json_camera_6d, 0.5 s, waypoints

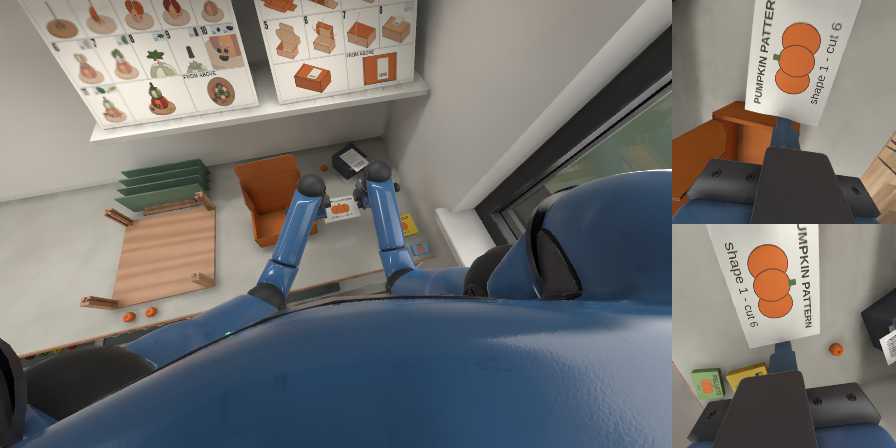R 96 -73 845, -10 32 94, -26 -92 28, 0. L -62 -36 824, 2 29 96, 26 92 -28, 0. Base. Camera 830, 0 -45 -89
{"right": {"position": [0.096, -0.073, 0.845], "rotation": [-0.961, 0.218, -0.171, -0.260, -0.923, 0.283], "gripper": 0.000}, "left": {"position": [-0.062, -0.036, 0.824], "rotation": [0.965, -0.254, 0.058, 0.260, 0.923, -0.284], "gripper": 0.000}, "base": [0.000, 0.000, 0.000]}

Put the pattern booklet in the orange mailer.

{"right": {"position": [0.023, -0.063, 0.820], "rotation": [-0.967, 0.206, -0.149, -0.244, -0.914, 0.323], "gripper": 0.000}, "left": {"position": [-0.130, -0.025, 0.799], "rotation": [0.971, -0.229, 0.068, 0.239, 0.915, -0.324], "gripper": 0.000}, "base": [0.000, 0.000, 0.000]}
